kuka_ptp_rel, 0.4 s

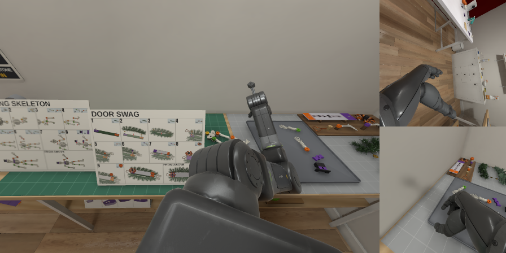R joints -41 29 89 97 13 -86 89, -100 -801 87, 23 -42 -88, -87 -50 1, 25, tips 15 19 124, 15 74 125, 6 44 74, -9 41 66, -21 39 59. L joints -18 33 38 110 21 -44 137, 403 608 102, 100 0 -6, 3 -82 57, 96, tips 15 12 123, 21 -106 124, 4 -106 125, -13 -107 122, -28 -104 102. Torso joints 318. Base. Head -69 41. Camera 28 -79 555, 25 -70 -66, -93 -36 2

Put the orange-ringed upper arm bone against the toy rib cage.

R: PTP_REL {A1 2.37, A2 3.60, A3 0.08, A4 -5.59, A5 -8.82, A6 -7.46, A7 10.24}
R: GRIP(24.8)
